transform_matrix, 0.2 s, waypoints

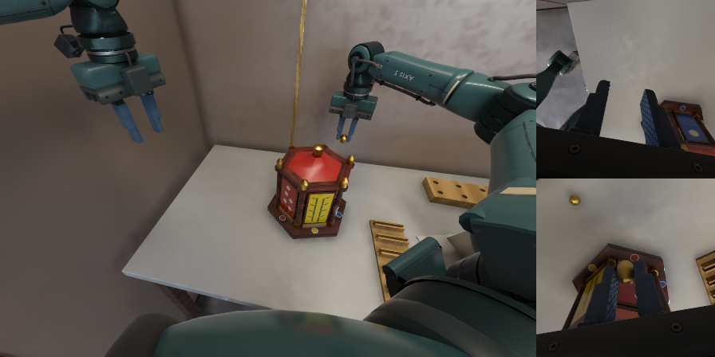R 478 -494 203, -1 0 -100, -82 -58 1, 19. L 520 4 331, 0 1 -100, 53 -85 -1, 34. Base. Head -28 43. Camera 103 -39 528, 65 -34 -68, -46 -89 0
right matrix: 0.577 -0.817 -0.007 0.478 -0.817 -0.577 -0.004 -0.494 0.000 0.008 -1.000 0.203; gripper: 0.019
left matrix: 0.847 0.531 0.001 0.520 0.531 -0.847 0.013 0.004 0.007 -0.011 -1.000 0.331; gripper: 0.034
base: 0.000 0.000 0.000
head: -0.482 0.742

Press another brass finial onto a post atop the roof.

right matrix: 0.652 -0.758 -0.003 0.481 -0.758 -0.652 0.003 -0.451 -0.004 0.000 -1.000 0.225; gripper: 0.000
left matrix: 0.847 0.532 0.001 0.521 0.532 -0.847 0.013 0.004 0.007 -0.010 -1.000 0.331
head: -0.481 0.742
